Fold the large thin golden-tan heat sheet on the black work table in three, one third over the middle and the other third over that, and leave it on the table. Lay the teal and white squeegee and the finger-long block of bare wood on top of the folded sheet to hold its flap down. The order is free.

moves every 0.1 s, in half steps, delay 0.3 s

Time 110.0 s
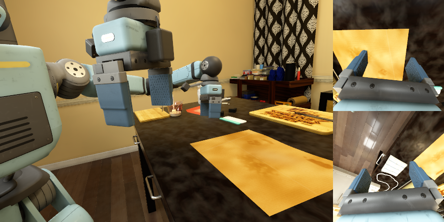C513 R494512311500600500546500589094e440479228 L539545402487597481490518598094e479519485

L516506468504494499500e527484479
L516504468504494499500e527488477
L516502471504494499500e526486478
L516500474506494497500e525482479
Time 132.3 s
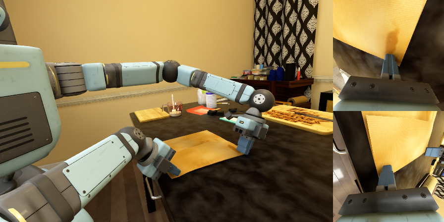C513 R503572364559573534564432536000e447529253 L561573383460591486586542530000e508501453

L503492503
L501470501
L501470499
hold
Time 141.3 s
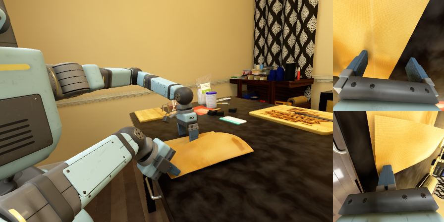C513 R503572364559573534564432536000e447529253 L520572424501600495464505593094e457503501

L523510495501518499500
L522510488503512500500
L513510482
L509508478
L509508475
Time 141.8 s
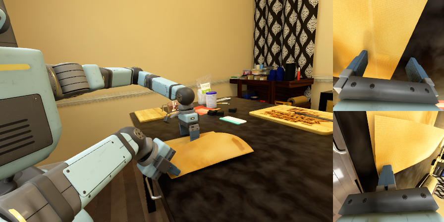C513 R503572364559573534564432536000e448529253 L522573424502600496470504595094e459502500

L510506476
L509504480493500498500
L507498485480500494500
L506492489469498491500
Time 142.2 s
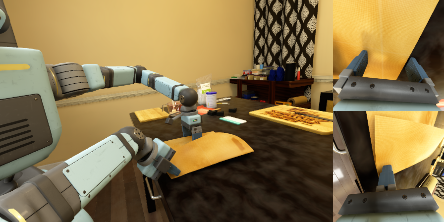C513 R503572364559573534564432536000e448529253 L523574420501600498472502596094e465501497

L506488492462498489500
L504488493461500488500
L504488496461500488500
L504488496462500489500
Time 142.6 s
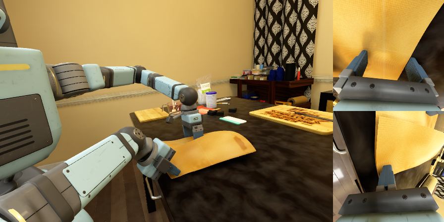C513 R503572364559573534564432536000e447529253 L524572417504599487472514595094e462501498

L504494496476500492500
hold
hold
L504504499
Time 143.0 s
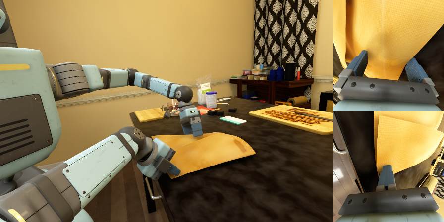C513 R503572364559573534564432536000e447529253 L524568416511591460475541587094e450504503

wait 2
L497504497497498500500
L487502495496500498500
L479500492493500498500
L473500489493500498500e470514509
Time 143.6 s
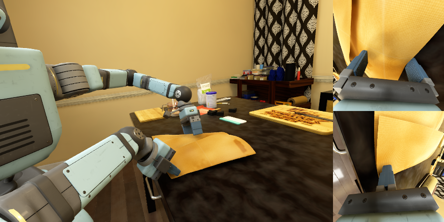C513 R503572364559573534564432536000e448529253 L525568416513590457475544586094e449505504

L472498488490500498500e467516509
L476496490486498497500e467512506
L485494490482500495500e470506506
L493490490480500494500e474506505
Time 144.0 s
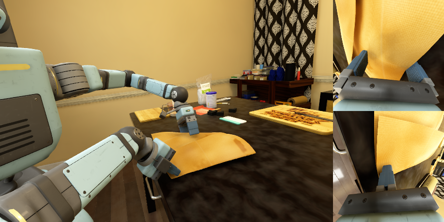C513 R503572364559573534564432536000e447529253 L520567414514588454476548584094e445506505

L502486493479500495500e474512505
L509482495479500495500e476518504
L509488497486500497500e489512500
L504498499496500498500
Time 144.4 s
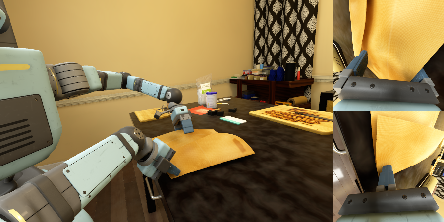C513 R503572364559573534564432536000e448529253 L516565412517581444477559578094e438508507

hold
hold
hold
hold
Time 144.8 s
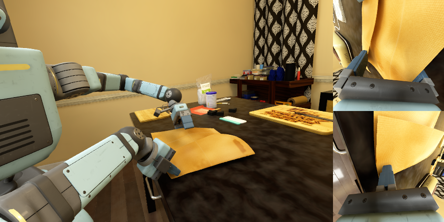C513 R503572364559573534564432536000e448529253 L517562411519574436479567571094e435510507

hold
L510494502494500500500
L520484503490500498500
L530478502489500497500
L535474502489500497500
L534474501489500497500
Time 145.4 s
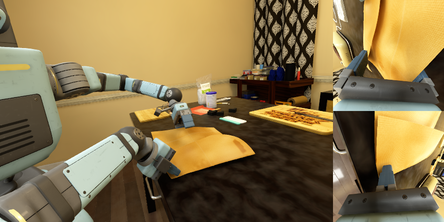C513 R503572364559573534564432536000e448529253 L518561411520572434480569569094e435510507

L528478501493500498461
L517488500
L508500500503500500460
L504502499507500502460
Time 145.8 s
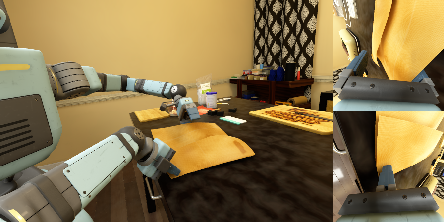C513 R503572364559573534564432536000e448529253 L524555412521566428481575564094e437511506

L504498496508500503460
L504496496510500504460
L504496496513500505473
L504496496517500506500
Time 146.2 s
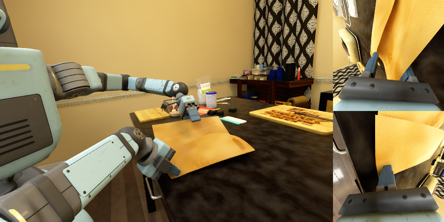C513 R503572364559573534564432536000e448529253 L526554411521569430481573566038e439511506

L504496496518500505500
L504498496511500503500
L503500497504500502500
L503502500
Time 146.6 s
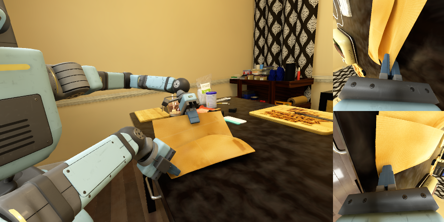C513 R503572364559573534564432536000e448529253 L526552410518576438479565573002e443508505

hold
hold
L503498497520500506500
L503494492542502512500
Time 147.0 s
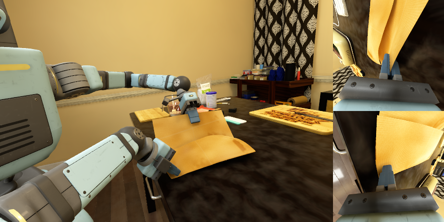C513 R503572364559573534564432536000e448529253 L526552410518579441478562576002e445507505

L505492485553502515500
R504518499 L506492483555502517500
L506492483555502517500
L506492480556504515500
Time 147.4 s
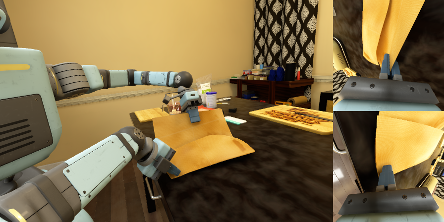C513 R503572364559573534564432536000e447529253 L526551409513590458476544586002e451504503

L508494476556502515500
L508496473555500517500e599460425
L511498468555500517500
L514498462555500514500
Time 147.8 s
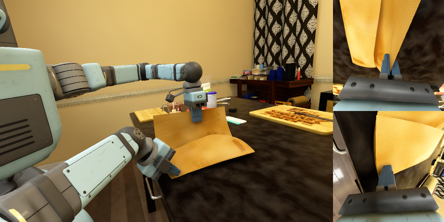C513 R503572364559573534564432536000e448529253 L527548405501600498475502597002e472498493

L514508456552500514500
L514516454548500512500
L515526449539500512500e569482390
L515538449531500509500e556474394
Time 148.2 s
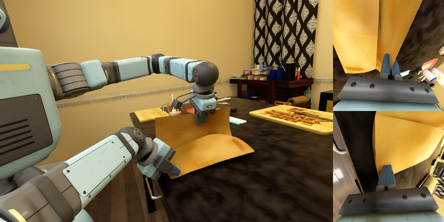C513 R503572364559573534564432536000e448529253 L529547397490592539477460589002e494490474

L515546452524500508500e546486401
L514552459520500506500
L509558472
L508560482
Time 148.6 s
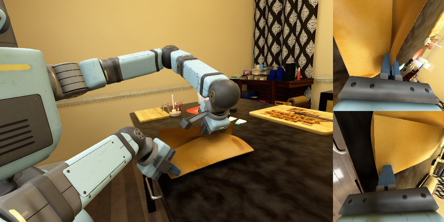C513 R503572364559573534564432536000e448529253 L532554386484576563481435573002e509485450

L504552490496502498500
R504518499 L504544493493500498500
L503538497493500498500
R503516497 L503536500
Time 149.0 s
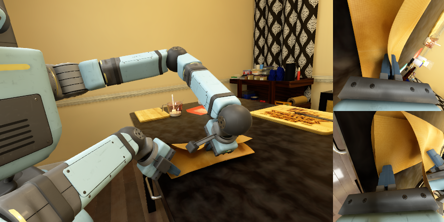C513 R503572364559573534564432536000e448529253 L533565380482571568482430569002e515489436

R497502497 L503524500497500500500
R487490495
R465484492
R445484492
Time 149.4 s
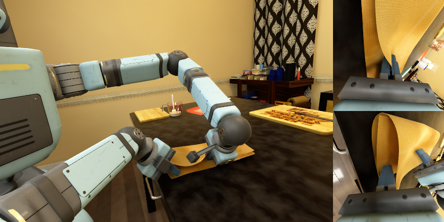C513 R503572364559574534564432536000e447529253 L534572380483574565481433571002e516493435

R446472507500502500500
R458454529499504501500
R475442549499504501500
R487438559500506500500
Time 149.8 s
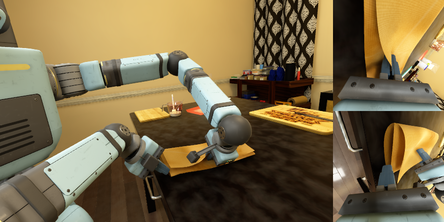C513 R494568362558574533564433537000e447528249 L534572379483574565481433572002e516493435

R503442561501506501500
R518452560501504501500
R543482548500502500500
R560514534
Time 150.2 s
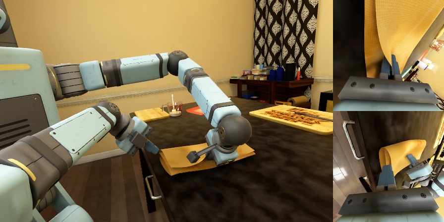C513 R488555373560574531566433534000e450523257 L534572379483574565481433572002e516493435

R546544519
R522560512500500500500
R504564507 Le500496500
R497560506
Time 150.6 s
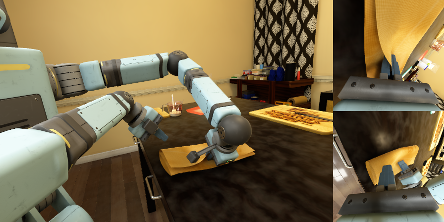C513 R498553382560574530567433533000e453520269 L534572379483574565481433572002e516493435

R497550508
R495538513
R495530515
R495526515e495520515
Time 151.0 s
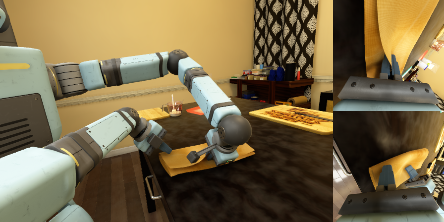C513 R498566384560574530566433533000e451526272 L534572379483574565481433572002e516492435

R497526511
R501522504
R503518500
hold
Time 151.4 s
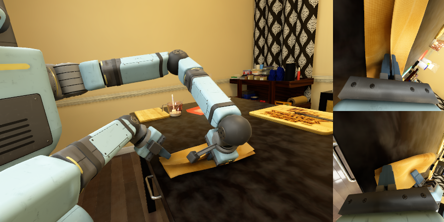C513 R497572387560574530566433533000e450530275 L534572379483574565481433572002e516492435

hold
L503500494499500501511
L506488483499500501514
L512484461
L517486440500500500510
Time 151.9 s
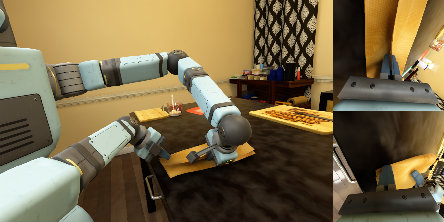C513 R496572387561573530566432533000e450530276 L534572379484574565481433572002e516492435

L516484424499502501500
L512476422494506503493e511488437
L496460443480526511500
L478444468463546522490
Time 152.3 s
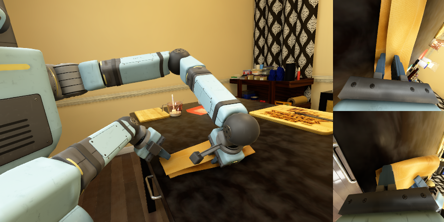C513 R497572388561573530566432533000e450530276 L535569371483574565482433572018e518492428

L465432484456554526500
R501518501 L461428491454556527495
R503518500 L460438505455558529500e474484583
L461452523455558529500e468494588
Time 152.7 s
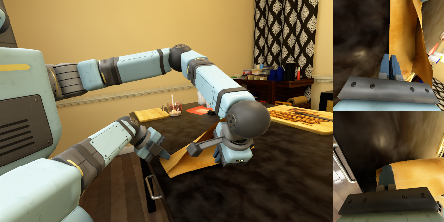C513 R497572388561573530566432533000e450531276 L534560358488582556502444583005e518488424

L464466540455556529500
L466480552455556529500
L466488566455556529500
L466492574457556527500
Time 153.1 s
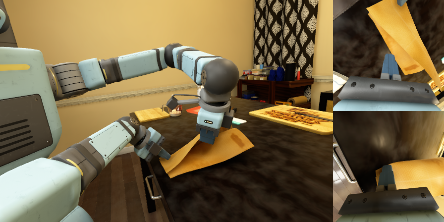C513 R496572388561573530566432533000e450531276 L525546359489595530548479585000e513485442

L466492571457556527500
R503518500 L469498566457554527500
L472520560467544520500
L472548555478530515500
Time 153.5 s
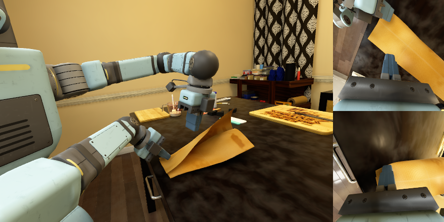C513 R497572388561573530566432533000e450531276 L517542372476597505580517557000e500491466

L479574536e471514528
L490590518497504503500e491510508
L497590506
L498582504
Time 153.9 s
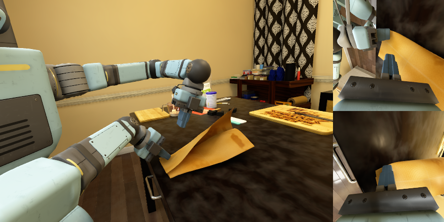C513 R496572388561573530566432533000e450531276 L509546385460591491589541521000e488497481

L501566507
L507552507
L521536510
L536520515
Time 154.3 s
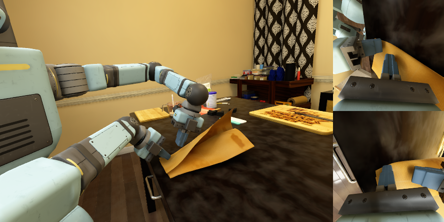C513 R497572388561573530566432533000e450530276 L507564388459591491588542519000e487500481

L549508520
L559504521
L565504521
L567504519
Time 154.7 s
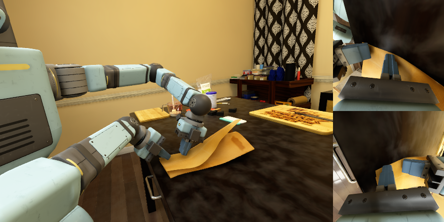C513 R497572388561573530566432533000e450530276 L511572390459591491589542519000e488501480

L572504517e520494481
L575504517
L579502516
L577504517
